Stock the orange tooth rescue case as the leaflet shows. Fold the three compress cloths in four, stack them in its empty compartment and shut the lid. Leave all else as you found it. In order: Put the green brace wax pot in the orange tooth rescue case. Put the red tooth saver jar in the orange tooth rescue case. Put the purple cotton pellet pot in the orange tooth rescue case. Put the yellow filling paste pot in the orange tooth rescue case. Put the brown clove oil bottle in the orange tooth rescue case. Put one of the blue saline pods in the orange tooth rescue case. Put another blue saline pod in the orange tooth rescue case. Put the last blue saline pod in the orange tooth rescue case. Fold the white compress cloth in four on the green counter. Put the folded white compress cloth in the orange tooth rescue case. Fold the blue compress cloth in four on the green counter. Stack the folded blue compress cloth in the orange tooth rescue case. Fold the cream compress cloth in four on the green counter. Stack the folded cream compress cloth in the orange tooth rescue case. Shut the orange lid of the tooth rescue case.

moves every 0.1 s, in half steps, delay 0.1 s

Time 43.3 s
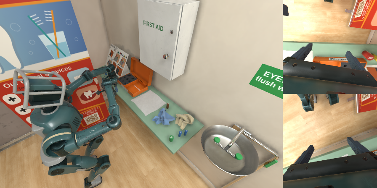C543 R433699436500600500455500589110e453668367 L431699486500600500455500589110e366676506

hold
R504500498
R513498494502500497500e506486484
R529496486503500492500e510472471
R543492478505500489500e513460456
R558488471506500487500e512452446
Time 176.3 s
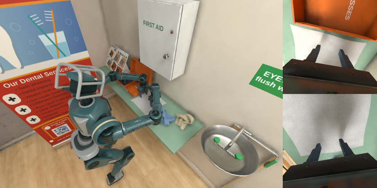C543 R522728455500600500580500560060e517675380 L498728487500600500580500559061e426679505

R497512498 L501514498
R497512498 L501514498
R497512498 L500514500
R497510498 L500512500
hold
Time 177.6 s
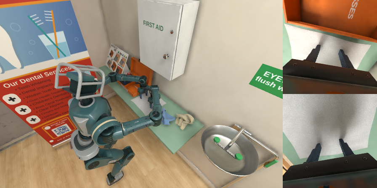C543 R521732454500600500580500560060e518677379 L498733487500600500580500559061e426681505

R500508500500502500500 L500508500502500501497
R500510500 L500510500
R500510500500500500500
R500508500500500500493 L500508500500500500495
hold
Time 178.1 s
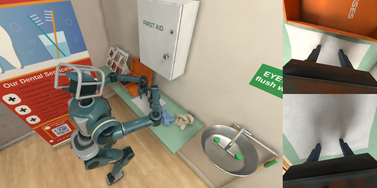C543 R521732454500600500581500559060e518677379 L498733487500600500580500559058e426681504

hold
hold
R500508500500500500494 L501508503500500500494
hold
hold
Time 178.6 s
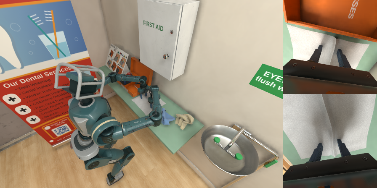C543 R521732454500600500581500559047e518677379 L498733487500600500581500559047e426681504

hold
R501510498500500500493 L499508502500500500493
hold
hold
R502508501
R502508501498500499493 L502510501500500500493
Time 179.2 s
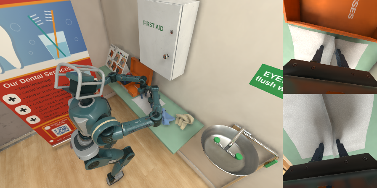C543 R521732454500600501581500559040e518677379 L498733487500600500581500559040e426682505

hold
L499508502
hold
R501508498500500500494 L500508500500500500494
hold
hold
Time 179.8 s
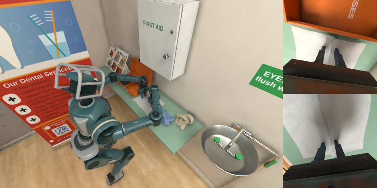C543 R521732454500600500581500559027e518677379 L498733487500600500581500559027e426682505

hold
R501510498500500500493 L501510503501500503493
hold
L500508500
R502508501 L500508500500498500500
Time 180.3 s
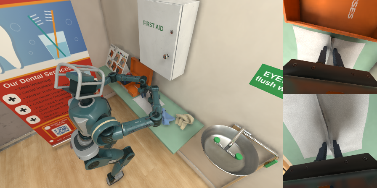C543 R521732454500600501581500559020e518677379 L498733487500600500581500559020e426681504

R502508501498500499493 L500508500500498500494
hold
R501510498 L499510502
hold
R501508498500500500493 L499508502500500500493
R501508498500500500493 L499508502500500500493
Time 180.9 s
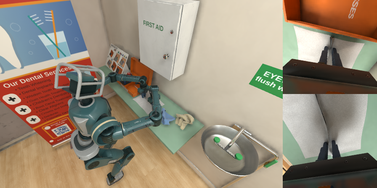C543 R521732454500600500581500559009e518677379 L498733487500600500580500560010e426682504

hold
R502510501500500500495 L501510503499500502495
hold
hold
hold
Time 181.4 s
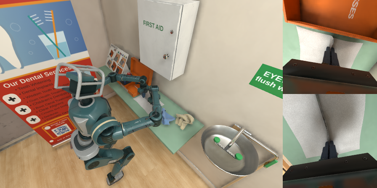C543 R521732454500600501581499559002e518677379 L498733487500600500580500560002e426682504

L500508500
R500508500
hold
L499510502
hold
R502510501
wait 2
R500504500 L500504500500500500500
R500498500501500498500 L500498500503500499500
R500488500503500495500 L501486503505500496500
R500474500504500493500 L502472501504502493500
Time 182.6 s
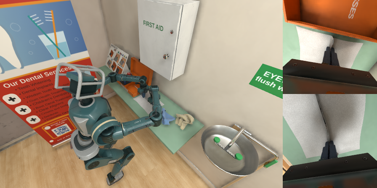C543 R521732454501600501581498559002e518676378 L498732487501600501580499560002e425681505

R502464501506500492500 L502464501506502492500
R503462502506500492500 L502464501507500490500
R503464502508500488500 L502464501508500488500
R503466502509500487500 L503466502509500487500
R505470503510500485500 L505468503512500486500
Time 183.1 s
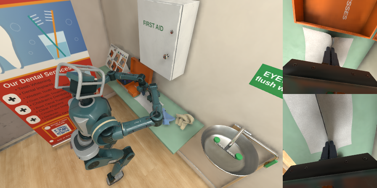C543 R522723454509599506580489559002e519672376 L499724487509599506580489559002e423678507

R507470504511500483500 L507470504513500484500
R506472506511500483500 L508472506512500482500
R507472507511500483500 L507472507512500482500
R510474507511500483500 L508472506511500483500
R508476506513500484500 L508474506513500484500
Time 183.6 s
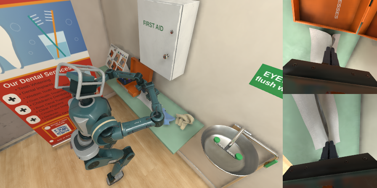C543 R523715456525595517577470557002e520667372 L501715489525595518577469556002e420674509

R508476506514498483500 L510478507513500484500
R510476507512500482500 L510478507511500483500
R513478509511500483500 L512478508511500483500
R514480512511500483500 L514480512513500484500e492486504
R515482510512500486500 L514482512513500484500
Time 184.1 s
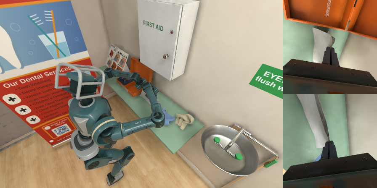C543 R526708458539588528571453552002e520665369 L503709490538588528571453552002e418672511

R512486511511500488500 L513484509509500487500
R510490507507500490500 L510490507507500490500
R507494504504500493500 L507496504504500493500
hold
L500500500
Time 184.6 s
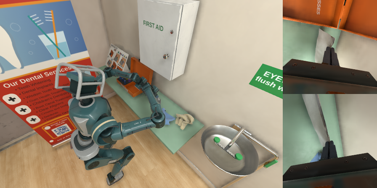C543 R529706460546582533566443549002e520665368 L506706492546582534566443549002e417671511

hold
hold
hold
hold
hold
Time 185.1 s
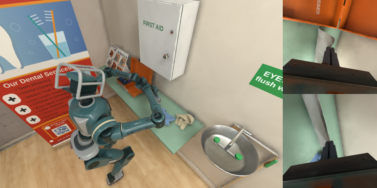C543 R529705460546582534566443549002e520665368 L506706492546582534566443548002e417671511

hold
hold
hold
hold
hold
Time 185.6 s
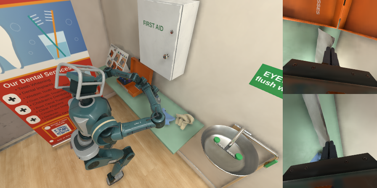C543 R529705460546582534566443549002e520665368 L506706492546582534566443548002e417671511

hold
hold
hold
R497502498 L498502499
R495502497501500498500 L495504497501500498500
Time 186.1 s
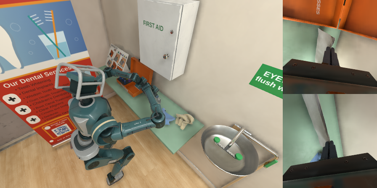C543 R529705460546582534566443549002e520665368 L506706492546582534566443548002e417671511

R490506493502500497500 L488506492502500497500
R485510490502500497500 L485508490502500497500
R481514485503500495500 L482512488502500497500
R481514485503500495500 L480516487503500495500
R481516485503498495500 L478518486503500495500
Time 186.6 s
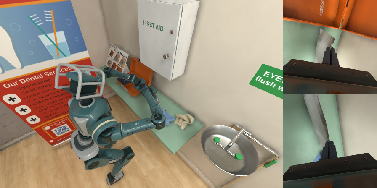C543 R525708457549580536564440547002e521666365 L502708490548580535565440547002e414673513

R480518487 L480518487503500495500
R481520485502500497500 L482518488
R483522486 L482522488502500497500
R483524486502500497500 L483524486502500497500
R483524489503500495500 L484522487504500498500
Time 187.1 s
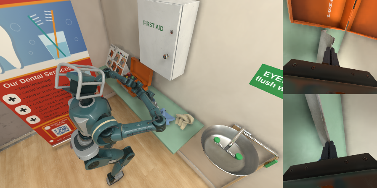C543 R521712454551578538562437546002e522668364 L498713487551577537562437546002e412675514

R483522489 L483522489504500498500
R483522486502500497500 L482524488502500497500
R483522486502500497500 L482522488503500495500
R483522486502500497500 L483520486
R482522488502500497500 L482522488502500497500
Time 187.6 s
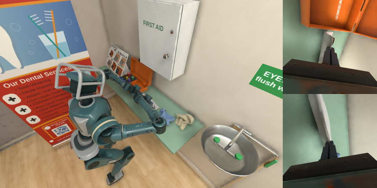C543 R516719450553575540560433545002e522672362 L493719483554574540560433544002e410680514

R480522487502500497500 L482522488502500497500
R481520485502500497500 L480520487502500497500
R481520485502500497500 L481520485502500497500
R481520485502500497500 L480518487502500497500
R478518486502500497500 L480516487502500497500
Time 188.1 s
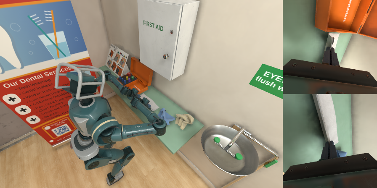C543 R511724446555572541558431543002e522676362 L488725479556572541558431542002e409683514

R479514484e498506503 L478516486
R478512483499500497500e499502504 L477514484
R479510484e498504506 L478510486
R480508487e501506503 L480508487
R488504489 L485504490
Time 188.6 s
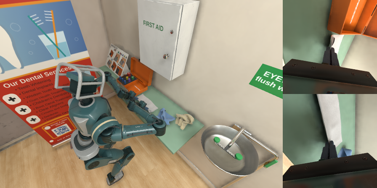C543 R505728442557571542556429543002e522678362 L482728475557571541557429542002e409686514

R493504493 L490504493
R497502498
hold
hold
hold
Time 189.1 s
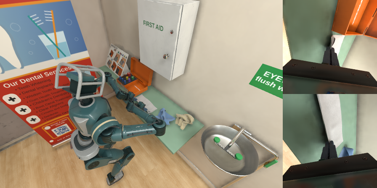C543 R503728441557571542556429543002e522678363 L480729474557571541557430542002e409686514

R501500498500500500517 L500500500501500498517
hold
R500500500
hold
hold
hold
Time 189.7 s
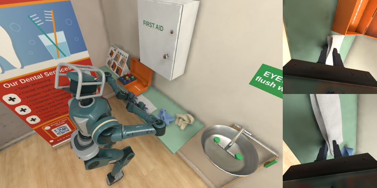C543 R503728441557571542556429543019e522678363 L480729474557570542557429542019e409686514

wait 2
R498500499 L499500497
R495500497 L498500496
R490500493502500501500 L493500493e504496498
R487500491 L488498492499498502500e507492497
R485500490 L486498488
R483500489500502500500 L483500486
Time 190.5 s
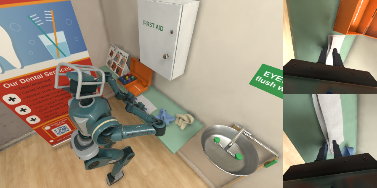C543 R501728439557571542557429542019e522678362 L479729472557571542557429542019e409686514

R480498487 L481498485
R481496485 L482498488
R482496488 L482498488
R482496488 L482496488
R483496489 L484496487
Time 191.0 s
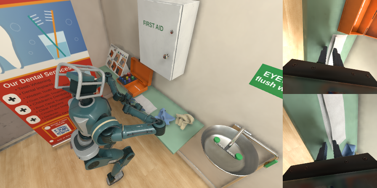C543 R496727436557571542557429542019e521679364 L473728468557571542557430542019e411687513

R487496491 L488496489
R490498493 L490496493
R493498496 L493498496
hold
L500500500
